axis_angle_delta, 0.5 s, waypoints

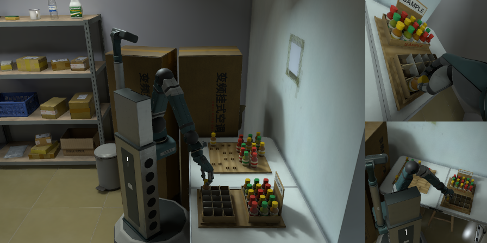R 20 -475 101, 0 0 -100, -11 -99 0, 19, tips 15 29 124, 21 63 125, 4 62 126. Base. Camera -965 -1462 1063, 59 70 -41, 76 -65 -2

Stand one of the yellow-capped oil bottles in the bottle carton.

position: 0.0 0.0 -0.1; rotation: 0.32 0.79 -0.53 0.1; gripper: 4.0; thumb: 0.0 -1.0 0.0; index: 0.0 1.1 0.0; middle: 0.0 1.2 0.0
base: 0.0 0.0 0.0
